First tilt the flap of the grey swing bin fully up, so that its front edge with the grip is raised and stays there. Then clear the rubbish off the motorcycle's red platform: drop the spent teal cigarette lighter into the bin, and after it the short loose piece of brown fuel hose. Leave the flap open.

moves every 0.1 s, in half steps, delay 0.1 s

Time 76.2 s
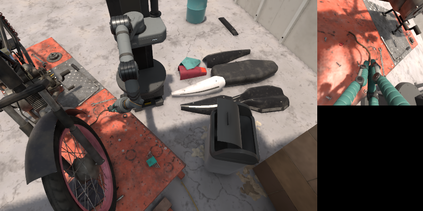C555 R405752415427563527442422523008e457644398

R457418462
R460420462
R467420465501498502500
R478418466501494502500
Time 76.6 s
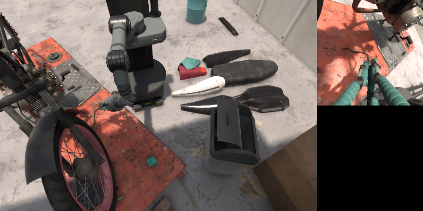C555 R397735407427563528441422522008e449628397

R495416466500490503500e502430516
R515416467501484504500e522432524
R538416470501478504500
R557416469500472503500
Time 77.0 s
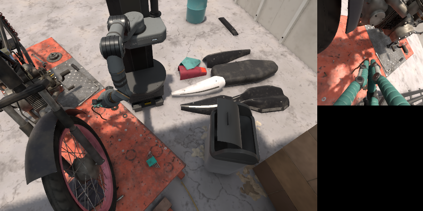C555 R398717400424562520440422517008e452612402

R575416468501466504500
R587418467501462504500
R597420464499458506500
R600420465499456506500
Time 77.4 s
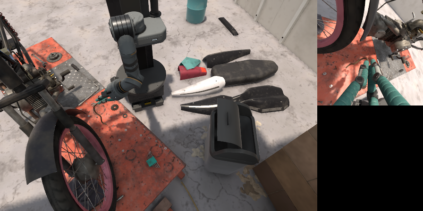C555 R414699393421561500439421502008e468596412

R603422465499456506500
R606424465500456503500
R607426464500454503500
R609426463498454504500
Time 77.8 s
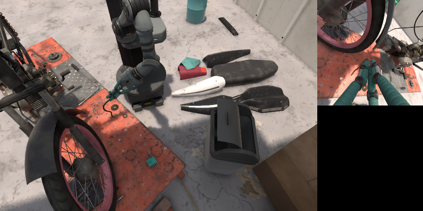C555 R436683386424559472443420483008e479583427

R612430464498454504500
R613432462498456504500
R613434462496456505500e509474553
R616436463498456504500
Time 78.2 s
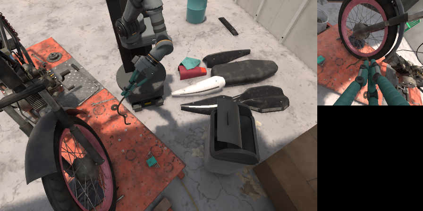C555 R460668379437557448454418466008e483575440

R615440464497458502500
R619444463497458502500
R622448464497458502500
R623450465497460502500
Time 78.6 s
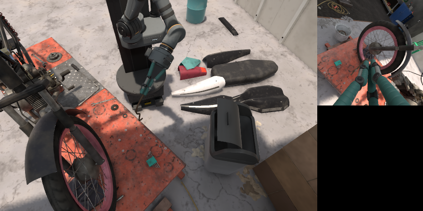C555 R485655371455555430468417455008e485571448

R624452470497462502500
R625456471496462501500
R626458473497462500500
R628462476497462500500
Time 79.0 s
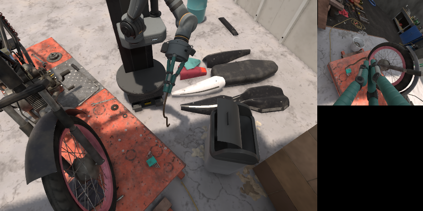C555 R512645365476554419483416449008e489571450

R631466479496464501500
R631468484496466501500
R632470488497466500500e531516495
R633474493497466500500
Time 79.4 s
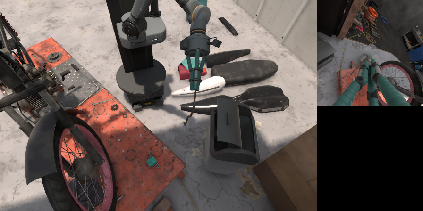C555 R540638361497552415497415448008e497573450

R632478495497466500500
R636480500497466500500
R634482504497468500500
R632486508497470500500
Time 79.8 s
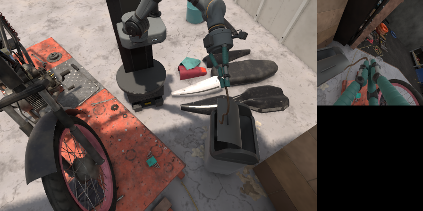C555 R569633361517551416509414450008e507578449

R630494509497470500500
R626498510497472500500
R612502508499476498500
R596504507499480498500
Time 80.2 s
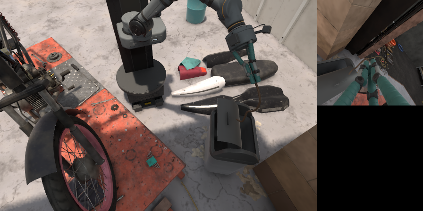C555 R596631363533550420520414454008e520585448

R575506505499484498500
R560506504499488498500
R540506501499492498500
R524506500
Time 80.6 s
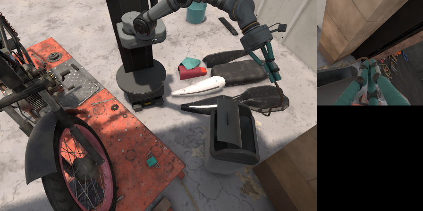C555 R611632365542550424524413456008e528590448

hold
hold
hold
R500500500
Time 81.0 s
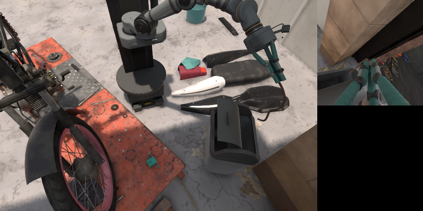C555 R613633365543550424524413457008e529591447

hold
hold
hold
hold
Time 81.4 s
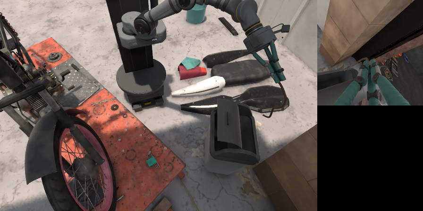C555 R613633365543549424524413457008e529591447

hold
hold
hold
hold
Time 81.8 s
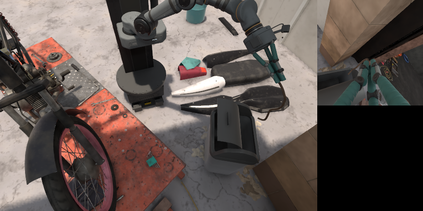C555 R613633365543550424524413457008e529591447

hold
hold
hold
hold
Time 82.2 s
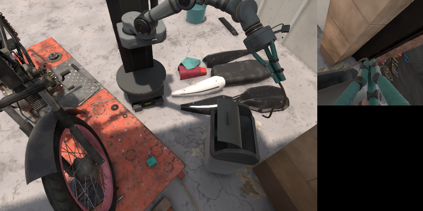C555 R613633365543550424524413457008e529591447

hold
hold
hold
R500510500
